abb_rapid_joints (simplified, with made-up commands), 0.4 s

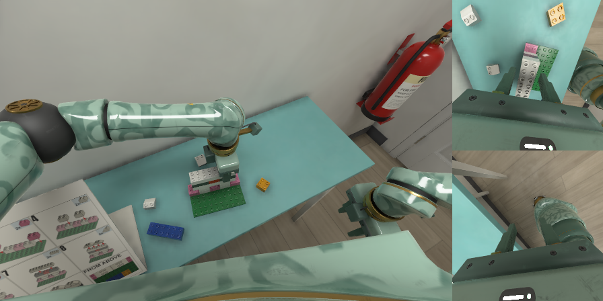R joints 58 87 -107 138 -155 70 -42, 202 -343 71, 1 1 -100, -100 3 -1, 48. L joints 76 4 -99 90 100 -96 34, 381 -44 106, 1 0 -100, -99 -11 -1, 48. Torso joints 397. Base. Head -9 57. Camera 116 -11 620, 53 -8 -84, -15 -99 0
T_ROB_R: MoveAbsJ [58.5,86.6,-106.8,138.2,-155.0,69.5,-42.3], v10, fine, tool0;
T_ROB_R: g_MoveTo 48.4;
T_ROB_L: MoveAbsJ [76.2,4.4,-99.2,89.8,99.9,-95.8,33.8], v10, fine, tool0;
T_ROB_L: g_MoveTo 48.4;
Set_torso [396.9];
Set_base [0.0,0.0,0.0];
Set_head [-8.6,57.3];

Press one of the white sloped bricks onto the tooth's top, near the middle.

T_ROB_R: MoveAbsJ [58.5,86.5,-106.9,138.2,-155.1,69.6,-42.2], v10, fine, tool0;
T_ROB_L: MoveAbsJ [82.5,15.4,-99.0,101.1,105.5,-97.5,44.1], v200, fine, tool0;
